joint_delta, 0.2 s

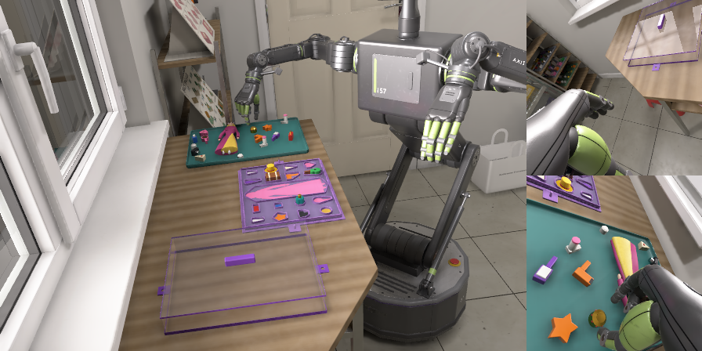R joints 102 133 -99 118 99 -60 -28, 222 -526 56, 0 1 -100, 99 16 0, 23, tips 15 21 125, 15 74 126, 6 44 74, -10 40 66, -21 39 60. L joints 101 68 -72 116 79 -89 47, 452 288 242, 0 0 -100, -100 0 0, 96, tips 15 12 123, 21 -106 124, 4 -106 125, -13 -107 122, -28 -104 102. Torso joints 304. Base. Camera 1428 668 762, -62 -61 -49, -65 75 -11

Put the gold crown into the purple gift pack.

R502502461496488532488499t500500500i500500500m500500500r500500500l500500500 B500500500
